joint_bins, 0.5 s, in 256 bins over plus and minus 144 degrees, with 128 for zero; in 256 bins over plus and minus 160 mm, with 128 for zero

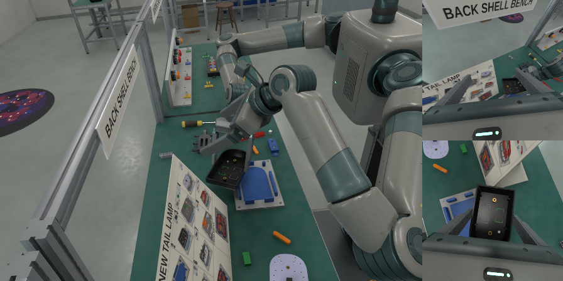R joints 80 23 -98 117 -118 64 36, 529 50 954, 19 36 -91, 89 -46 1, 117. L joints 60 60 -26 132 -99 85 41, 566 255 1253, 60 -44 -67, -43 -88 19, 128. Torso joints 794. Base. Camera 565 895 1705, 2 -80 -60, -99 5 -10

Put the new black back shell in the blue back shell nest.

128 127 124 131 132 124 111 222 128 128 128 128 128 128 128 255 128 128 128 128
